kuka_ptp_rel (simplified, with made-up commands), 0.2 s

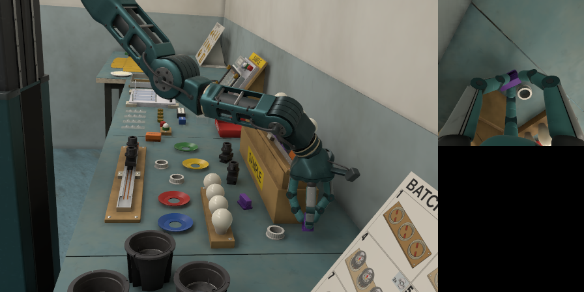R joints 26 44 45 33 -58 121, 637 -214 858, 9 -6 -99, -93 -37 -6, 20, tips 0 -11 152, 21 12 153, -17 10 156. Torso joints 711. Base. Camera 444 -1068 1318, -2 94 -34, 100 5 7

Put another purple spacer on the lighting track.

PTP_REL {A1 0.26, A2 -1.85, A3 4.82, A4 -1.05, A5 -2.68, A6 1.80}
GRIP(5.2)
